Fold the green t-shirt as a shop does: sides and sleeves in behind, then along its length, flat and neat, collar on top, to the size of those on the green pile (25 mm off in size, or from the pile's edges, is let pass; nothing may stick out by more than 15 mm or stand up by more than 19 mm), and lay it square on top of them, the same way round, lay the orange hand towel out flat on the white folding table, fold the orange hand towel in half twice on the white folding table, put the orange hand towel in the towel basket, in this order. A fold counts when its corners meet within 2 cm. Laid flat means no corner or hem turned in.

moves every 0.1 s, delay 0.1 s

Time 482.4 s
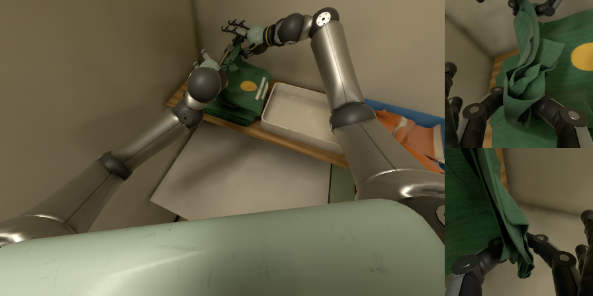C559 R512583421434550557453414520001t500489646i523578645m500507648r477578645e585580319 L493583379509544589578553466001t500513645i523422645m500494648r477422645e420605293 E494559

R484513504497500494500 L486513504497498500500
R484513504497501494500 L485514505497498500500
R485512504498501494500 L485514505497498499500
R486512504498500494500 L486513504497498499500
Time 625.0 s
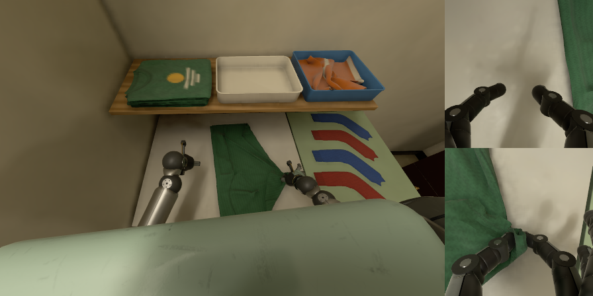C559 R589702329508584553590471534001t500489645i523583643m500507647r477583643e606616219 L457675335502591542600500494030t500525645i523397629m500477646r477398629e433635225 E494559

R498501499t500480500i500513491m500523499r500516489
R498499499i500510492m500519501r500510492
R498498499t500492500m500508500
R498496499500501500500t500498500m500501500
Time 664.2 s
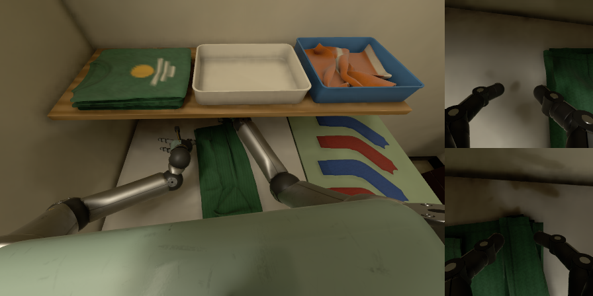C559 R509665395495587548599497516034t500473645i523602630m500525646r477603629e551624286 L451658356481564574598507519034t500527645i523397629m500475646r477398629e394615264 E494559

R502501501 L512503517494505500500
R502501502500498500500 L513505521492506500500
R502501502500497500500 L515505524492508499500
R502501502500497499500 L515507526491509499500
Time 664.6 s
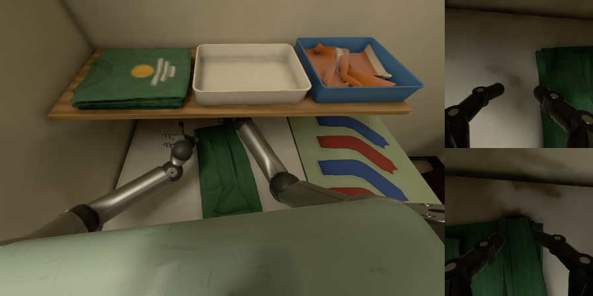C559 R509665396494588548598496518034t500473645i523602630m500525646r477603629e551624287 L455660362485569570599508513034t500527645i523397629m500475646r477398629e401621259 E494559

R502501502500497499500 L516508527490509499500
R502501503500497500500 L516507528490508499500
R502502503499498500500 L517507527491508499500
R502501502499498499500 L516506527491509499500
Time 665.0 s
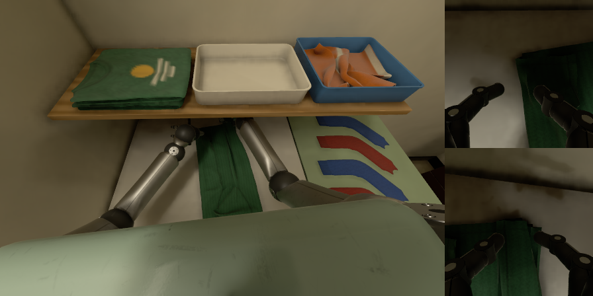C559 R510666397493588547597496523034t500473645i523602630m500525646r477603629e550624287 L461663374494579561600508499034t500527645i523397629m500475646r477398629e422629260 E494559

R501500501500497499500 L515505525491508499500e532490530
R502501501 L514504523492507500500e525487531
R502501501500498500500 L511503520494506500500e521486528
R501500501 L507501511497504499500
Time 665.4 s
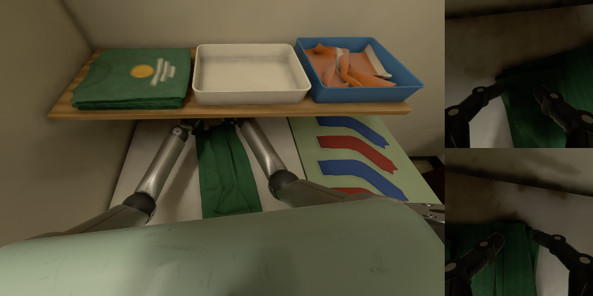C559 R510667398492588547596495526034t500473645i523602630m500525646r477603629e550623288 L468667385501587550599506486034t500527645i523397629m500475646r477398629e436625272 E494559

hold
L500499498500500500500
hold
hold
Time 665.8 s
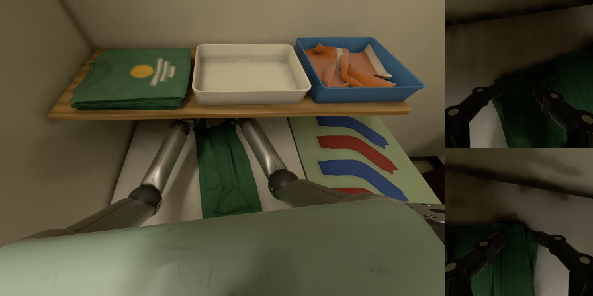C559 R511668399492588546596495527034t500473645i523602630m500525646r477603629e550623288 L470667388504588547598505482034t500527645i523397629m500475646r477398629e440623275 E494559

hold
L500499500
hold
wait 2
R500502498500502500500 L500503499500498500500
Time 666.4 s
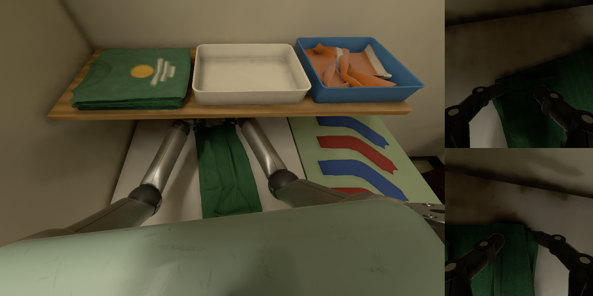C559 R511668399492588546596495527034t500473645i523602630m500525646r477603629e550623288 L470668388504588547598505483034t500527645i523397629m500475646r477398629e439623275 E494559

R500506498500504501500 L500507498500496499500
R500509498500505501500 L500509498500495499500
R500510497500505501500 L500510497500495499500
R500511497500505501500 L500511497500495499500
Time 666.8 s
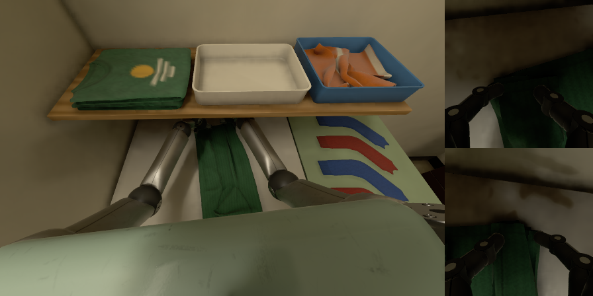C559 R510671398493588547598496522034t500473645i523602630m500525646r477603629e550623288 L470671388502588547599504488034t500527645i523397629m500475646r477398629e439623275 E494559

R499510497500505501500 L500511497500495499500
R499509497500505501500 L500510498500495499500
R500508498500504501500 L501508498500495499500
R500504498 L501504498
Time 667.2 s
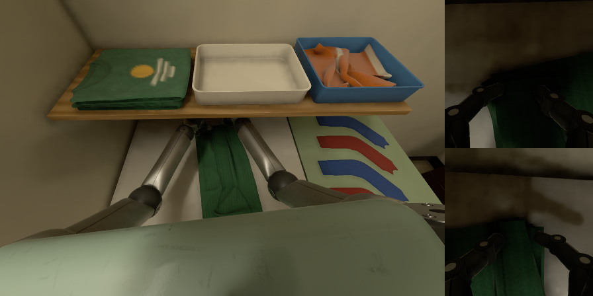C559 R510676397495588547599498514034t500473645i523602630m500525646r477603629e549623287 L470676388500588547600502496034t500527645i523397629m500475646r477398629e440624275 E494559

R500501499500501500500
hold
R500499499
hold
